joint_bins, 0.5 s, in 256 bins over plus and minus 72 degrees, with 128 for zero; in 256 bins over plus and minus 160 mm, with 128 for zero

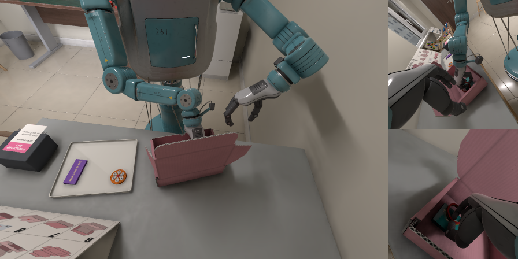R joints 42 0 -55 80 -3 -77 55, 526 22 750, 0 1 -100, 100 2 0, 0, tips 18 35 106, 19 53 107, 6 45 63. L joints 70 35 -52 85 93 -82 -55, 531 140 936, 7 -2 -100, 8 100 -1, 52, tips 16 -14 124, 21 -81 126, 4 -80 125. Torso joints 273. Base. Camera 854 -110 1333, -61 19 -77, 24 97 5

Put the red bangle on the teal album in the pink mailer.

128 128 128 130 128 126 127 62 127 118 127 126 141 128 128 127 137 128 128 128 128 128 128 128 138 128 128 128 128 128 128 128 128 128 128 128 128 128
